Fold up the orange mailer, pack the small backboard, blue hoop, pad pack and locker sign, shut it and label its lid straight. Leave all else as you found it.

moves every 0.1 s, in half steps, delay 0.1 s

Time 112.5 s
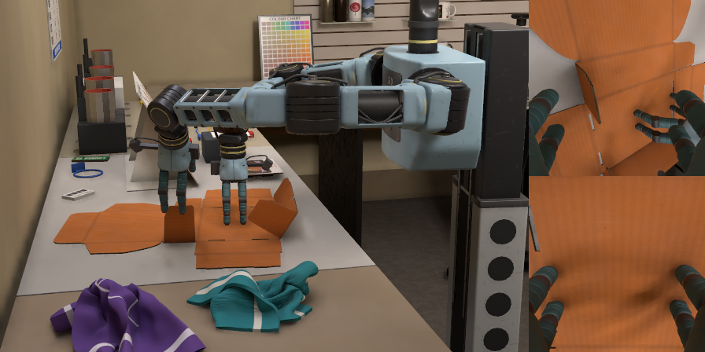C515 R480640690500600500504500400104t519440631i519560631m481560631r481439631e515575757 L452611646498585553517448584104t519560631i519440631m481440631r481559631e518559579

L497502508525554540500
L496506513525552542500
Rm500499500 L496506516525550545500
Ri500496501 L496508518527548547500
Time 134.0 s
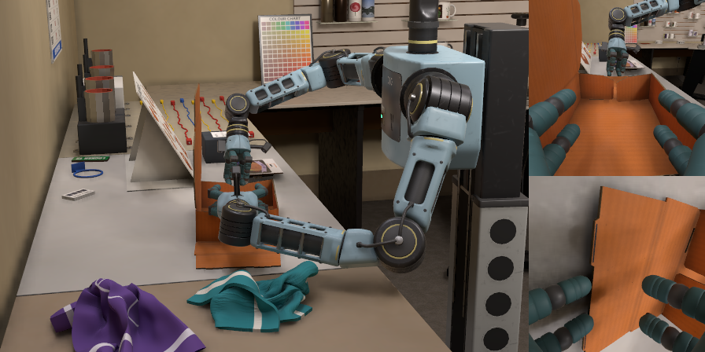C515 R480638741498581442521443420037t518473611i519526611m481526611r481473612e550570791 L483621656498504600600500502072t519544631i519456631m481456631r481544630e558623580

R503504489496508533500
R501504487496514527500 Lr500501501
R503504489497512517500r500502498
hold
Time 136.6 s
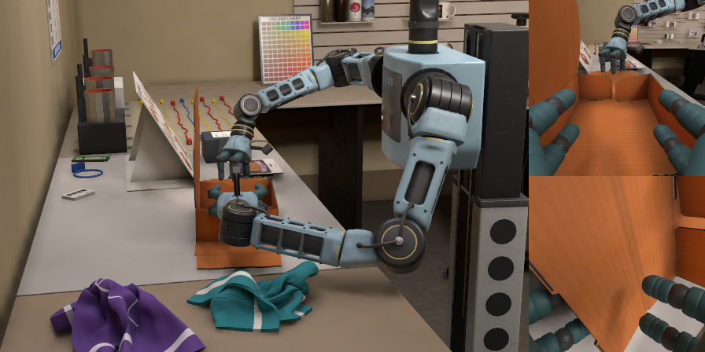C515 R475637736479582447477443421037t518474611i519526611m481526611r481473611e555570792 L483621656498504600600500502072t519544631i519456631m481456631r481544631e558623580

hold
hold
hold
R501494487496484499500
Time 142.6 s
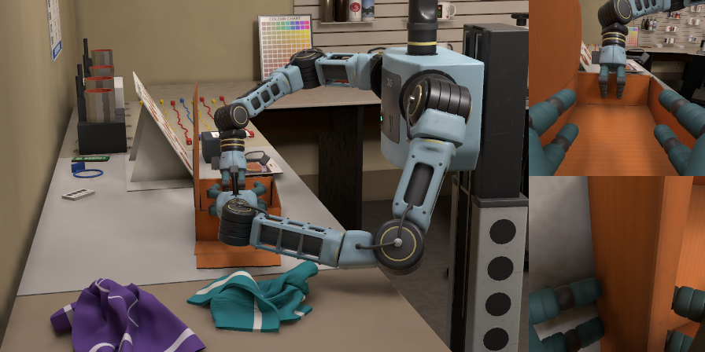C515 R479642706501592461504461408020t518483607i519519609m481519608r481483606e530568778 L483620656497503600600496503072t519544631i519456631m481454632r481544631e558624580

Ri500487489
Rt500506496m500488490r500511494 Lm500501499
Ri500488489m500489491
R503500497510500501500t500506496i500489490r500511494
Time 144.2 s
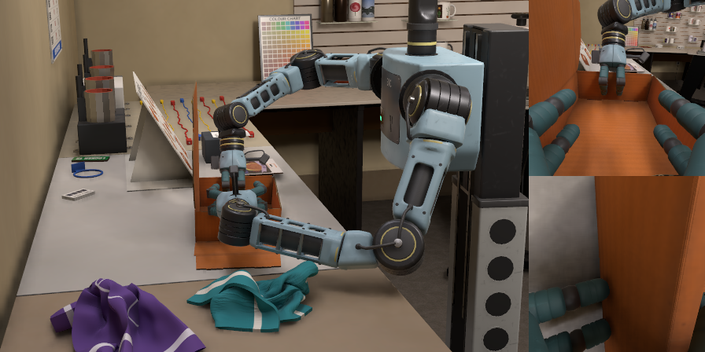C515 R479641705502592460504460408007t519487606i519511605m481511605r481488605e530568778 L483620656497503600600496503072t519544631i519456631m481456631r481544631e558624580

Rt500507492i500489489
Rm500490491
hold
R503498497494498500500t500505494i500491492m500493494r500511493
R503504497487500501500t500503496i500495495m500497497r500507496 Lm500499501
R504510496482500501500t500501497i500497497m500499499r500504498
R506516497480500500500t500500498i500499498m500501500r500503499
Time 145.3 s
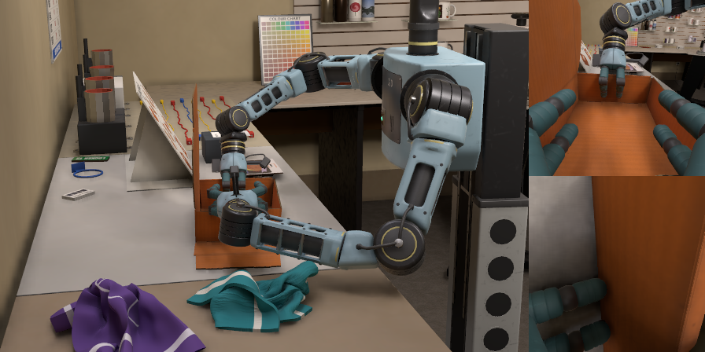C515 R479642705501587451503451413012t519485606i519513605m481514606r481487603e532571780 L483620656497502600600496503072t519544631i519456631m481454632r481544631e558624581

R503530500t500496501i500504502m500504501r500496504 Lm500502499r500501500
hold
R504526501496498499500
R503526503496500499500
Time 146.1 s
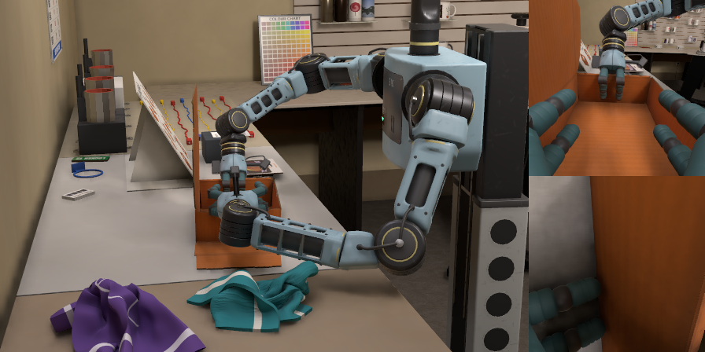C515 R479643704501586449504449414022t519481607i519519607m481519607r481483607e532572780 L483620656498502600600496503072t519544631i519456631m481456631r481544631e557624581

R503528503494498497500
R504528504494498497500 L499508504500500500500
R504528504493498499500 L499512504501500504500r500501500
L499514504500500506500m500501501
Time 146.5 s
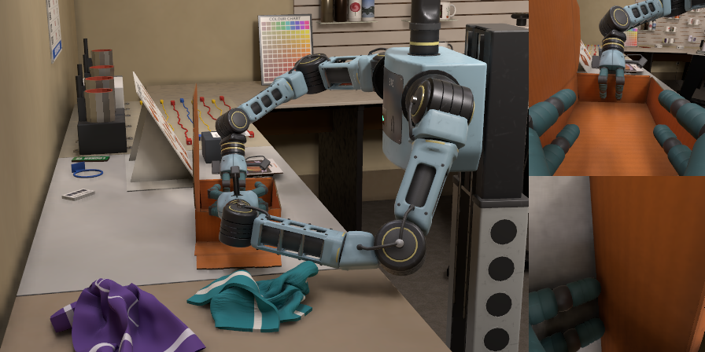C515 R479643704501586448504448415022t519481607i519519607m481519607r481482607e533572780 L483620656498502600600496503072t519544631i519456631m481456631r481544631e557624581

R504528504494500497500 L499516504500500506500
R504528504494500497500
R504522504497500497500
R504510504507498499500e493488496 Lr500504499
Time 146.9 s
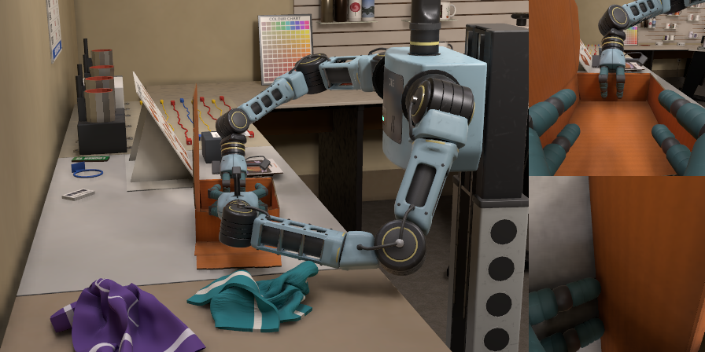C515 R479643704501585448504448415022t519481607i519519607m481520607r481482607e533572780 L483620655498503600600500503072t519544631i519456631m481456631r481542631e557624581

R503494506516498499500i500499500e492482494
R501476504520500500500i500499500m500499500
R501454501521500501500t500498500i500502500m500502500r500498500 Lm500499499r500505499
R503432500525500503500t500496501i500505501m500504501r500495501 Lm500498499
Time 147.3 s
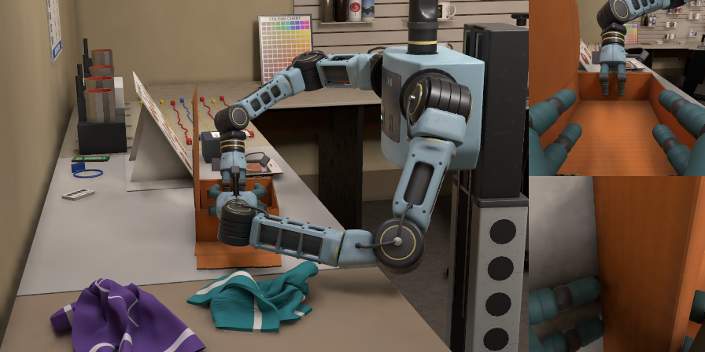C515 R479641705502590456504456410021t519481607i519518607m481519607r481483607e532570779 L482621656498504600600500502072t519544631i519456631m481458632r481543631e557623581

R501416501527500501500t500494502i500507502m500506502r500493502e487450487 Lm500497499
R500406503530500501500i500506503m500505503r500494503
R499412504525500500500t500497502r500495502 Lm500497499r500505499
R500442503517500500500 Lm500497499
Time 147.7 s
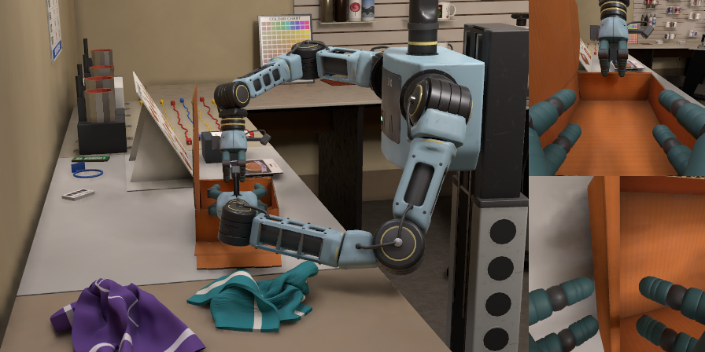C515 R479629706501595468504468405032t519476609i519524609m481524609r481477609e530562778 L483621656498504600600500502072t519544631i519456631m481457631r481543631e557624580

Rt500499501m500501501 Lm500496500r500505500
Lm500496500r500505500
Rm500501500
R500500500
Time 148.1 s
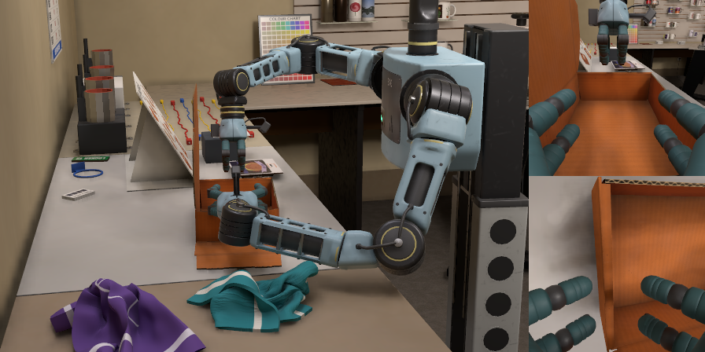C515 R479622706501597475504475403035t519474610i519526610m481525610r481475610e529559777 L483621656497504600600500503072t519544631i519456631m481456631r481545631e558624580

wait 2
R508494486506500500500t500491507i500510508m500510508r500490508 L501514504
R520488469511500500500t500483518i500523521m500523521r500477522 L501512507
R531480449518500501500t500476519m500521519r500478519 L503510511
R537476438524500501500t500482513r500485513 L501506513r500503499
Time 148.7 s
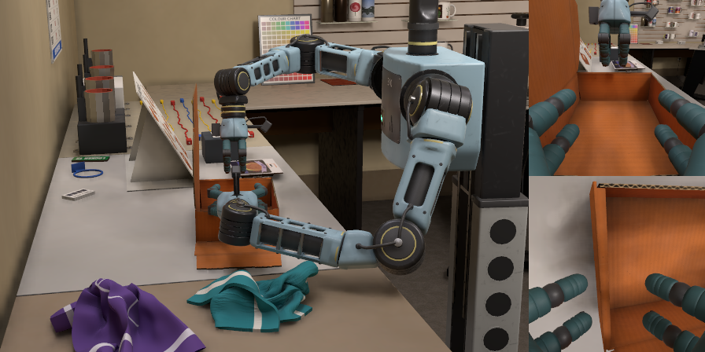C515 R480621705501597477504477403043t519470614i519529614m481530614r481471613e528558775 L483621656497504600600500503072t519544631i519456631m481455631r481545631e557624581

R541476431527500501500i500509504m500509504r500491504 L501502513
R542482429525500500500m500505502 L501494510
R538508439520500500500 L503476506r500501500
R530536453516500501500e465496442 L503458494t500497496i500504493m500503495r500496495
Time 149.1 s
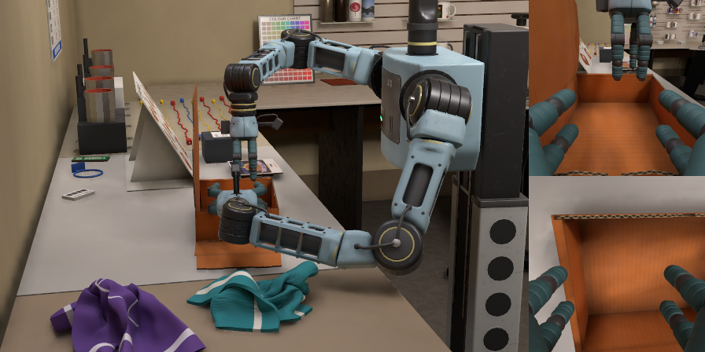C515 R487617693500600493504493400086t519448631i519550631m481550631r481450631e520553766 L483620658497504600600500503072t519544631i519456631m481454631r481547631e557624581

R520562475e475512460 L506450455499500493500t500487486i500515482m500515484r500485485
R511576489e483522477 L506456412492498480500t500485482i500515482m500517482r500482482
R506576497 L507476391480494460500t500487485i500512486m500514485r500485485
R503568500 L504494394470490442500t500498497i500500499m500501499r500499499
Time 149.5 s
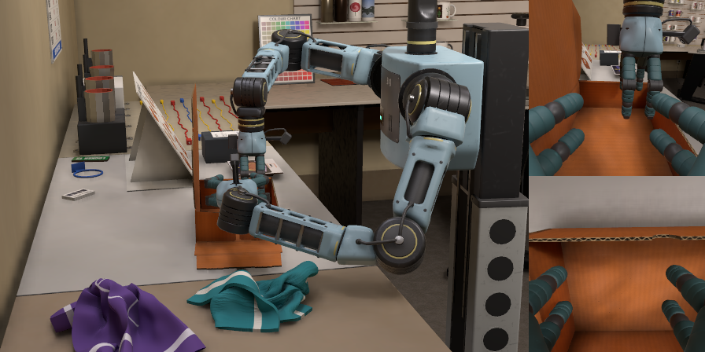C515 R491626688500600500504500400087t519448631i519551631m481552631r481448631e515554758 L483613652497505600600495503050t519533620i519467619m481465620r481535620e558621576

R501554501 L503510409463484432500t500492497i500513494m500514494r500486494
R501544501500500500500 L503518424462480428500t500498499i500503499m500503499r500497499
R501534501 L503524435462474431500t500490494i500515492m500516491r500484491
R501528501 L501526442462470431500t500486490i500520486m500520485r500480485
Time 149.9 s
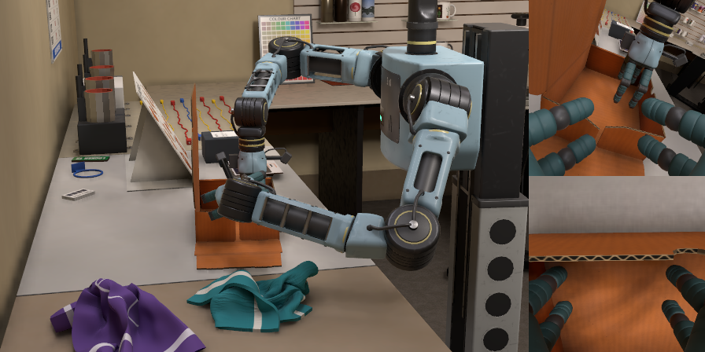C515 R491636687500600500504500400087t519448631i519551631m481552631r481448631e514559757 L483614635494526596591461516032t519525613i519477613m481476613r481524613e560612563

R501526501 L503528446462464434500t500499498i500501497m500501497r500499497
R503524503 L503528446463460435500t500507502i500490502m500490502r500510502
R503520503 L503530446463456438500i500484506
L500532446463452441500
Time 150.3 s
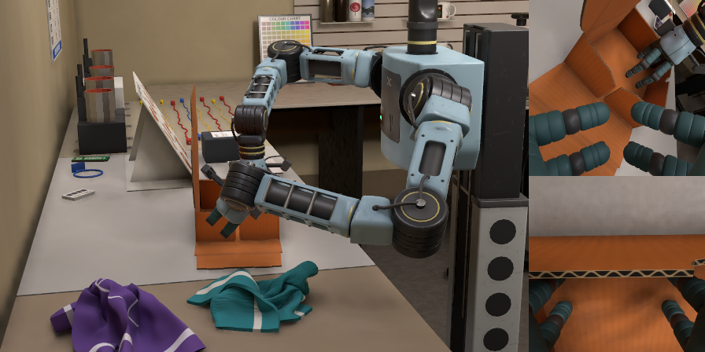C515 R491640687500600500504500400087t519448631i519551631m481552631r481448631e514560756 L483619625491550586563436544020t519520609i519484607m481484607r481516607e561602555

L499534451465446445500
L499536453466444449500t500501500
Rt500501501r500501501 L500542458469444455500
L500546466473450462500
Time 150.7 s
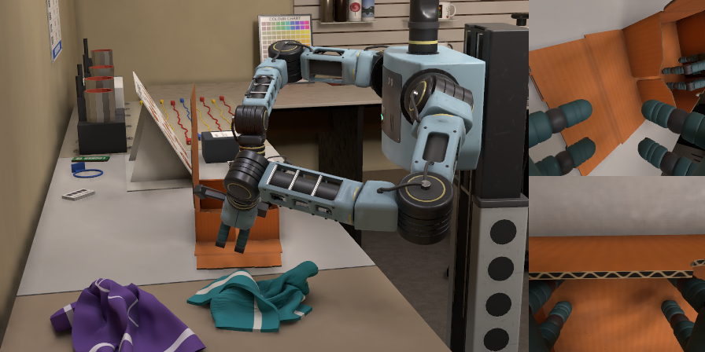C515 R491640687500600500504500400087t518448631i519551631m481551631r481448631e514561756 L483626615488570570521433571036t519526611i519474611m481474611r481526611e561595550

Ri500501501 L500550483479462473500
L499548496487476484500m500499500
L500532503493488493500
Rt500502501r500502501 L500516503
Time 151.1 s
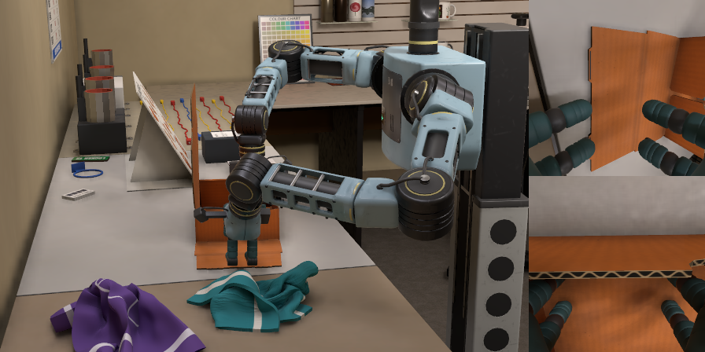C515 R491640687500600500504500400087t518448631i519551631m481551631r481448631e514561756 L483635610486581557491441580037t519526611i519474611m481474611r481526611e561594549

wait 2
Ri500502500
Rt500502500r500502500
L499504504
L500514508
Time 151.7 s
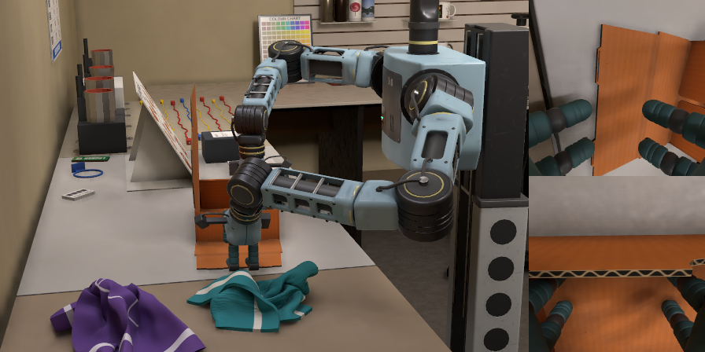C515 R491640687500600500504500400087t518448631i519551631m481552631r481448631e513561756 L483637611485582556488443581037t519526611i519474611m481474611r481526611e561594550

L500522511
L500522511
L499516513
L499508516
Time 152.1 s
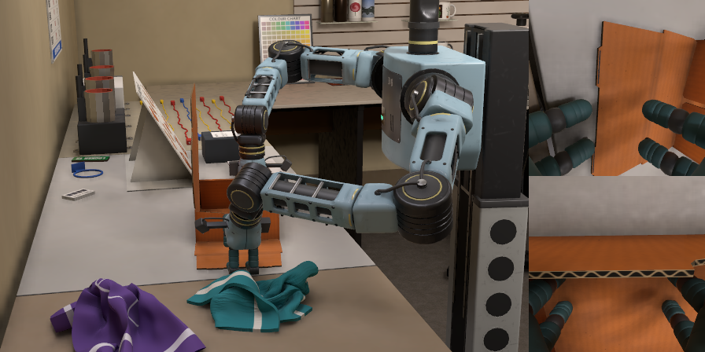C515 R491640687500600500504500400087t518448631i519552631m481552631r481448631e514561756 L483640612486582556488443581037t519526611i519474611m481474611r481526611e561596550

L500504517
L499502516
Ri500501501 L499500513
Rr500502501
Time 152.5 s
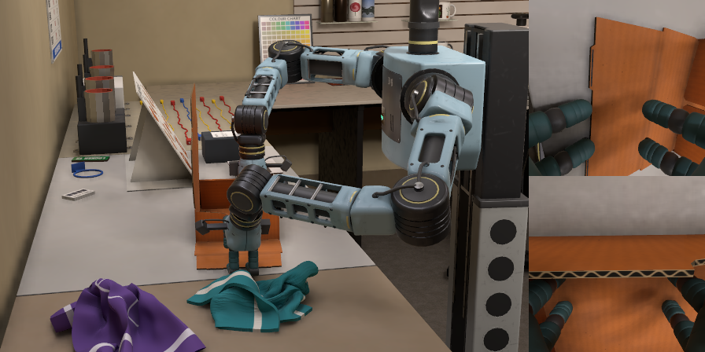C515 R491640687500600500504500400087t518448631i519552631m481552631r481448631e514561756 L483641614485582556488443581037t519526611i519474611m481474610r481526611e560597551

L499498510
L499494510
Ri500502500 L499490510501500499500
Rr500503501 L499488510501500496500
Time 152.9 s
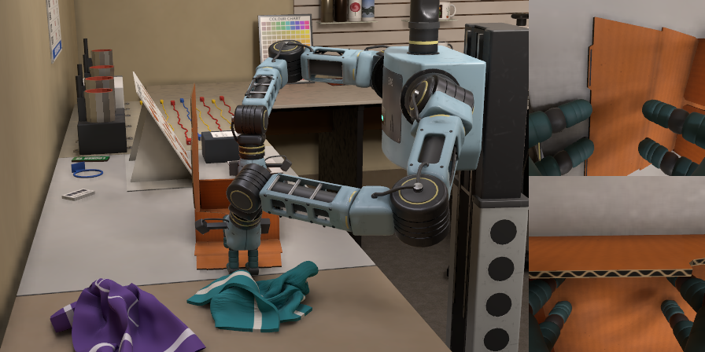C515 R491640687500600500504500400087t518448631i519551631m481551631r481448631e514561756 L483641614486582555489443581037t519526611i519474611m481473611r481526611e560597551

L499488510503498489500m500501499
Rt501503501i500503500 L497490508504498482500
L496494510506498475500
Rr500504501 L496498510506500472500m500502498
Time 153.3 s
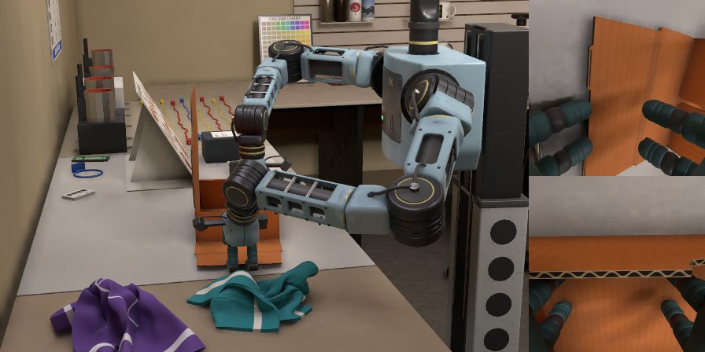C515 R491640687500600500504500400087t518448631i519551631m481551631r481448631e514561756 L483639614489582556486443581037t519526611i519474611m481472612r481526611e558597552

Rm500501500 L496502510506500469500m500503498
Rt500503501 L497504508507502467500m500503498
L499504510507506467500
Rt500503501 L500504511506512469500m500502498
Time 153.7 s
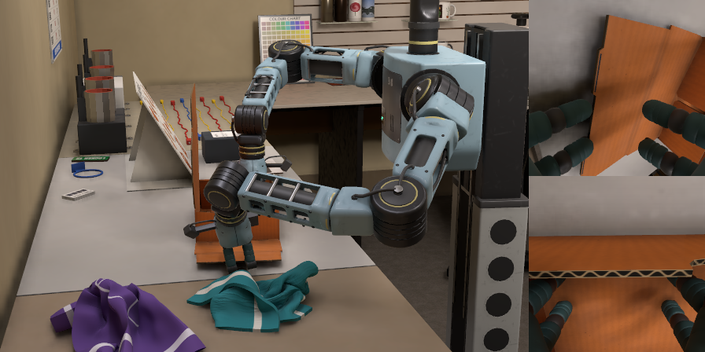C515 R491640687500600500504500400087t519448631i519551631m481552631r481448631e514561756 L483639615505581559476444579037t519526611i519474611m481473611r481526611e551599556

L501502513503520477500m500502498
L501502513501528484500
L503502514500532492500
L503502514500532494500
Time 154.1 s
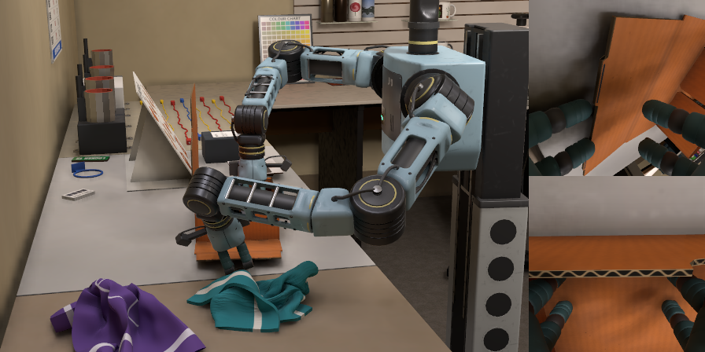C515 R491640687500600500504500400087t519448631i519551631m481552631r481448631e514561756 L483639615524577559476446581037t519526611i519474611m481474610r481526611e543600562

Rt500503500 L504500513499534499500m500501500
Ri500503500 L506500514500538500500
L508500511501540501500m500500501e469486523
L510500507500540503500e472478514
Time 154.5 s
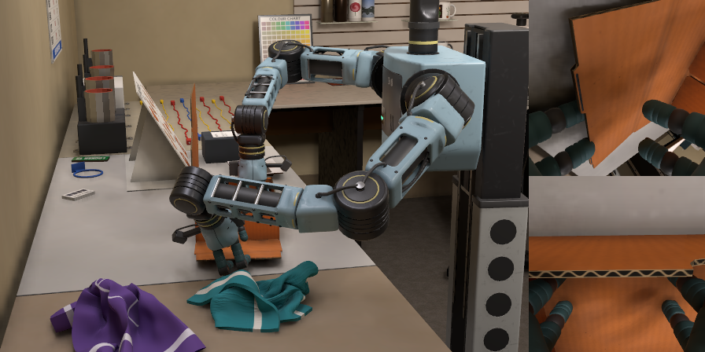C515 R491640687500600500504500400087t519448631i519552631m481552631r481448631e514561756 L485639616537577552493446584037t519526611i519474611m481474610r481526611e537599567

L511498506503538508500e483474500
L510498501507532518500e499480484
L508496503511520528500
Ri500502501 L506494503514506534500
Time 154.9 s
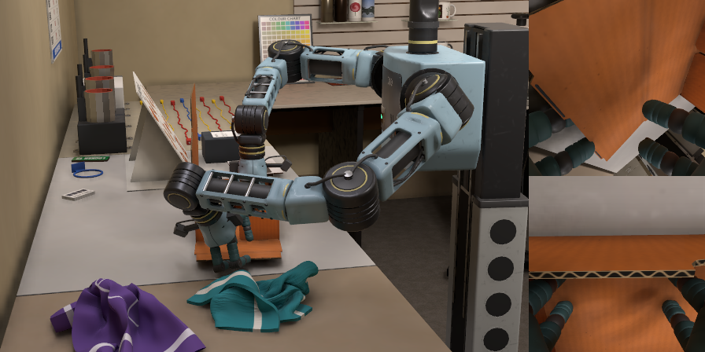C515 R491640687500600500504500400087t519449631i519552631m481552631r481449631e514560756 L486639617544578545511446583037t519526611i519473611m481474610r481526611e534595567

Rm500499501 L504492507513494535500
L501490513511482531500i500501499
L500490511508480523500
Lm500499500
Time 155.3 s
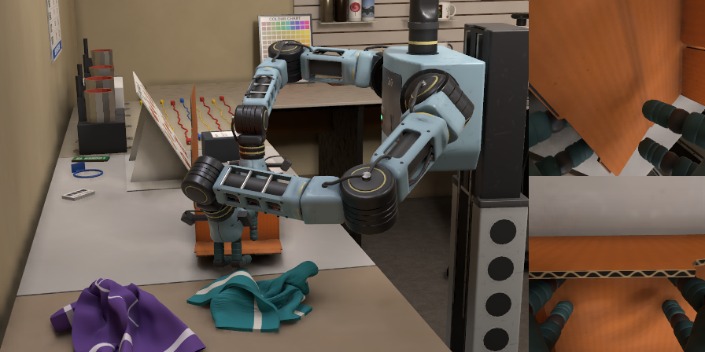C515 R491640687500600500504500400087t519449631i519552631m481552631r481449631e514561756 L487638618527582550525444579037t519526611i519473611m481474611r481526611e542595560

Lm500499500
hold
Rt501502501
hold
Rm500498500 L499500504501498501500
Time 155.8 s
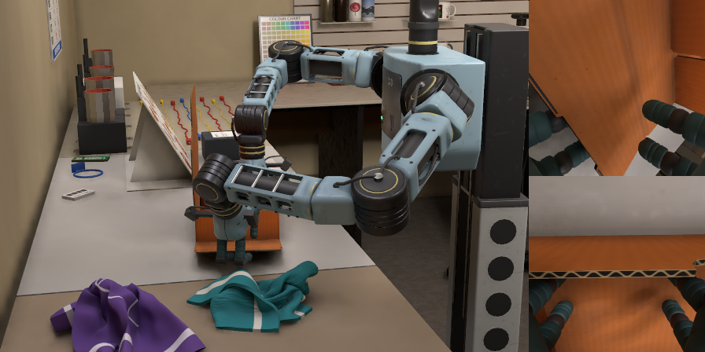C515 R491640687500600500504500400087t519449631i519552632m481552632r481449631e514561756 L487637618520582554523443579037t519526611i519473611m481473611r481526611e545594558

Ri500501500 L493494513506484503500
Rt500502501 L487484527510470504500
L489464537513460504500
L494442545516460501500
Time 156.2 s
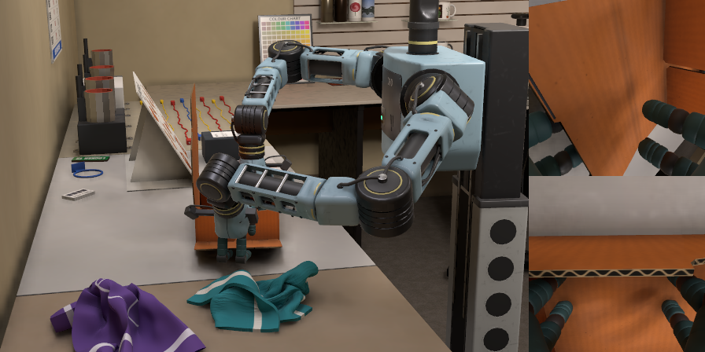C515 R491640687500600500504500400087t519448631i519551631m481552631r481448631e514561756 L485636621513580558515440579037t519526611i519473611m481473611r481526611e546595557

Ri500502500m500499500 L499424555520464500500
L500416565523470500500
L503418574527480499500
L506424582531490500500
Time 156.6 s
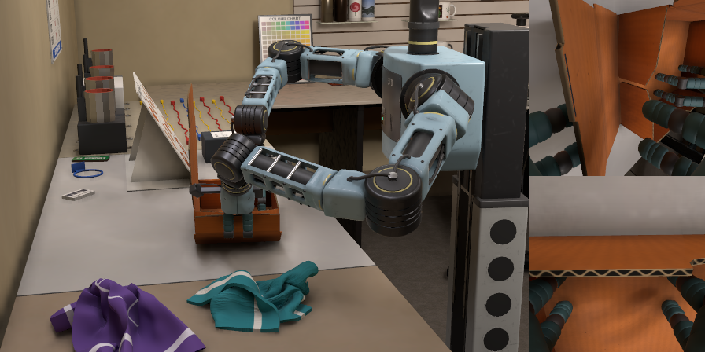C515 R491640687500600500504500400087t519448631i519551631m481552631r481448631e514561756 L484625629500574567501433574037t519526611i519473611m481473611r481526611e549593554

Ri500502500 L507436589534498500500
Rr500503500 L507448592535500501500
Rt500503500m500498500 L503464585535500501500
L500478576535500501500
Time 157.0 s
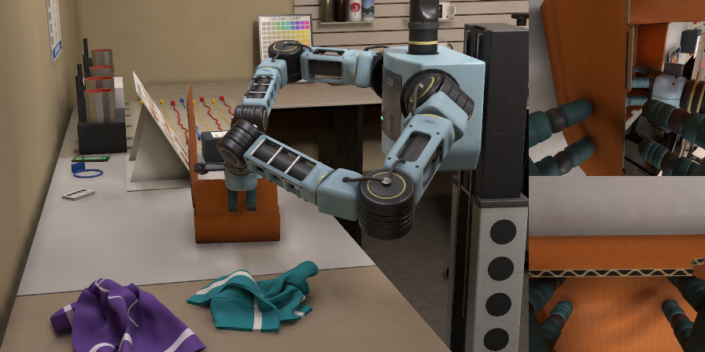C515 R491640687500600500504500400087t519448631i519552631m481552631r481448631e514561756 L485612646497559581498419559037t519526611i519473611m481473611r481526611e547596557

L499494566530500501500
L499506555521500501500
L500518523516500501500
Rt500502501r500503501 L501528487511498500500
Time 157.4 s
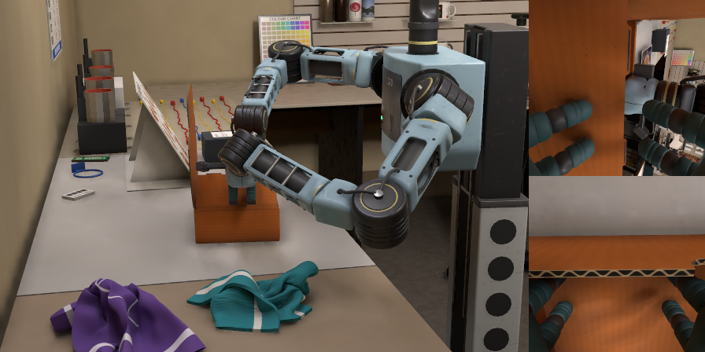C515 R491640687500600500504500400087t519448631i519552631m481552631r481449631e514561756 L485610657497545589498411545036t519526611i519474610m481474611r481526611e546602562

L501542465508498500500i500499501
Rm500498501 L501550459501500499500
L501552473486500500500
Rm500498501 L500548489467500499500
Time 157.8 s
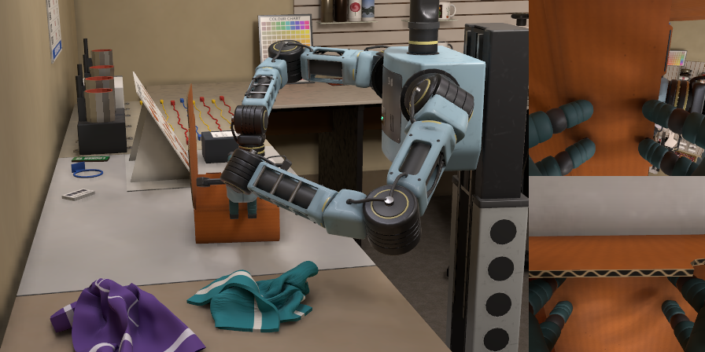C515 R491640687500600500504500400087t519448631i519552631m481552631r481448631e514561756 L485615652496541591498409541036t519526611i519475610m481474610r481526611e550604561

L499538501451500499500
L499532507438502497500
L499528510432500497500
L499526510429500497500
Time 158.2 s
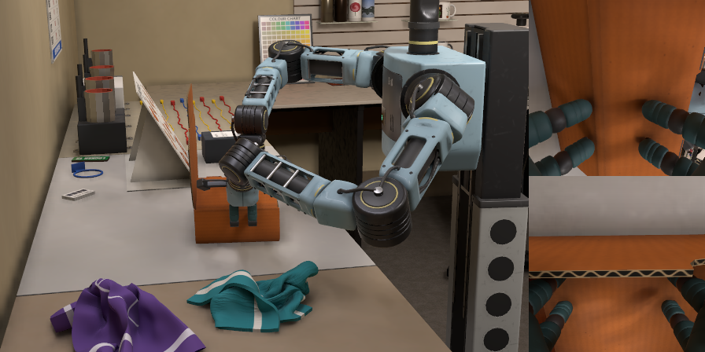C515 R491640687500600500504500400087t519448631i519551631m481552631r481448631e514561756 L486624651498565576498424565037t519526610i519474611m481474611r481526610e546600561

L499530507428500499500r500501501
L499534507429500497500t500501501
Rr500503501 L499532504441498497500
L499526501455498500500
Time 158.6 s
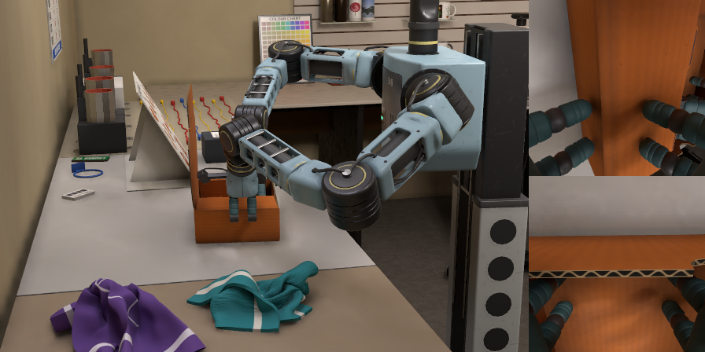C515 R491640687500600500504500400087t519448631i519552631m481552631r481449631e514561756 L485629651499590544497456590037t519527611i519474611m481474611r481527611e534595568

L499518499472500500500
Ri500501500
hold
hold
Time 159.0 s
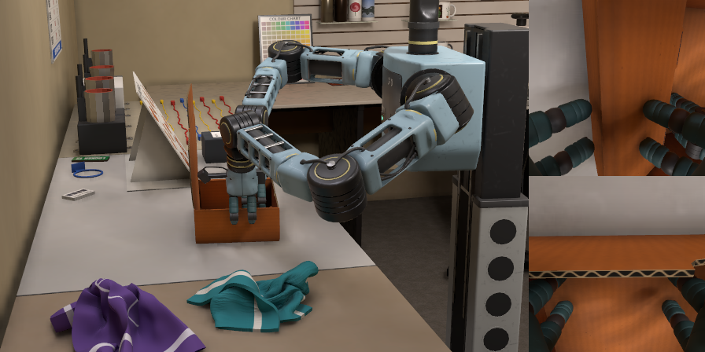C515 R491640687500600500504500400087t519449631i519552631m481552631r481449631e513561756 L485632651499596529496471596037t519527611i519474611m481474611r481527611e529593573

Rm500497501 L500514500490500499500m500501500r500499500
Rt500502500 L500526500480500500500t500496499i500505498m500505498r500495498
L499540499470500499500
L500546497465500499500m500505498
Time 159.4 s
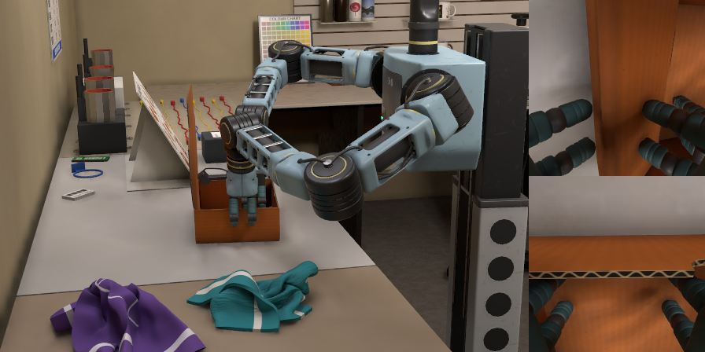C515 R491640687499600500504500400087t519449631i519552631m481552631r481449631e514561756 L485634651499597523496477597034t519525611i519475610m481476610r481525610e527593575

Rr500502501 L500546494467500499500t500497497i500504497m500504497r500496498
L500540494475500500500t500496497i500505497m500505497r500495498
Ri500500501 L500526494t500496498i500505498m500505498
L500514494497500500500i500505498r500495499
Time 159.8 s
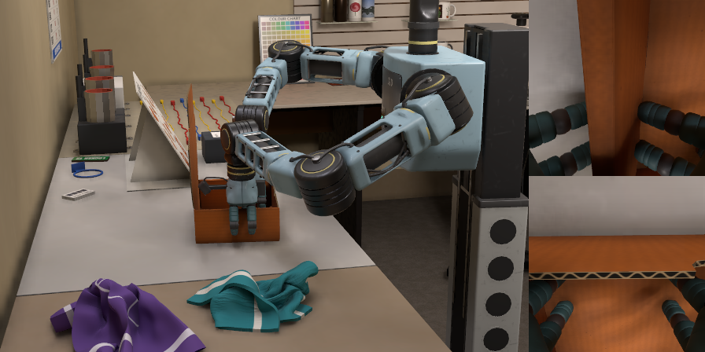C515 R491640687499600500504500400087t519449631i519552631m481552631r481449631e514561756 L485641650500600505496495600025t519521608i519480607m481480607r481521608e524593581

L500506494507500501500t500497499m500504499
Rm500496501 L500504494514500500500i500504498r500495499
L500504492517500500500i500505498m500504499
Rt500501501 L500504492520500500500t500496499m500504498r500493498
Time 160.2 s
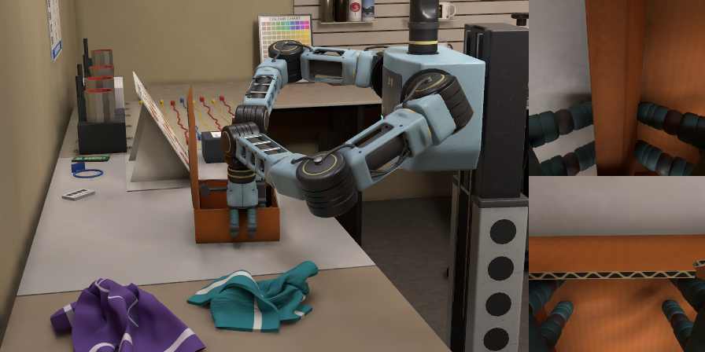C515 R491640687499600500504500400087t519449631i519552631m481552631r481449631e514561756 L485642649499600509496491599022t519520608i519482607m481483607r481520608e525593580

L500502492523500500500i500504498m500504498
Rr500501500 L500502492524500501500t500495498i500504498m500504498r500492496
Ri500499500m500496500 L500502492527500501500t500495497r500491496
L500500492530500501500i500504498r500490495
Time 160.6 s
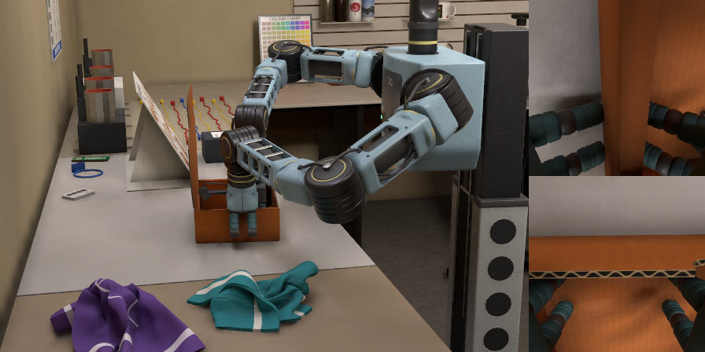C515 R491640687499600500504500400087t519449631i519552631m481552631r481449631e513561756 L485642649499598520496480598020t519521609i519484606m481485606r481521609e528595575

Rm500495500 L500498494530500501500t500493496i500504498m500503499r500489494
L500496497530500501500m500503499r500488492
Rm500495501 L500496497521500501500
Rr500500501 Lt500492494i500504498m500504499r500486490
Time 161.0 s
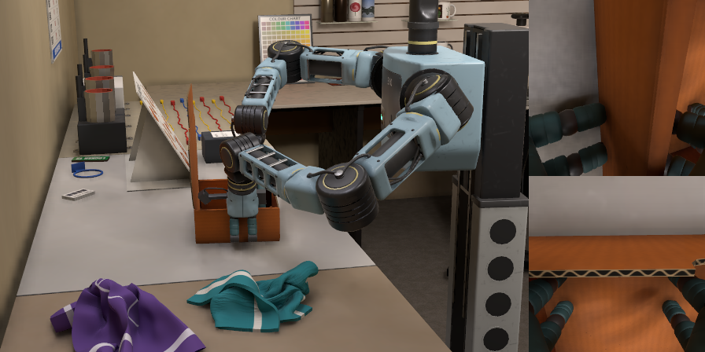C515 R491640687500600501504501400087t519449631i519552631m481552631r481449631e513561756 L485642650499593537496463593019t519521609i519486604m481486605r481521610e533597570

Ri500499501
Rt500501500i500499501m500495501 Lt500493495i500505498m500505499r500487490
Li500506498
Rt500501500r500501500 Li500506497m500506498
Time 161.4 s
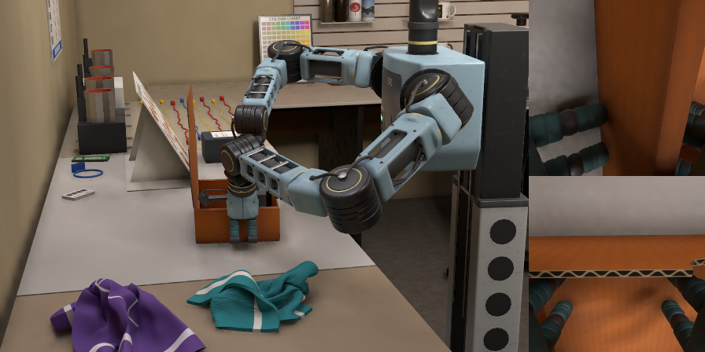C515 R491640687500600500504500400087t519448631i519551631m481551631r481448631e513561756 L485642650499592539496461592015t519517607i519487604m481487605r481517608e534597569

Lt500495496r500489490
Rm500496501 Lt500495496i500506496m500506497r500488490
Lt500494496i500507496
Lm500507496r500488489
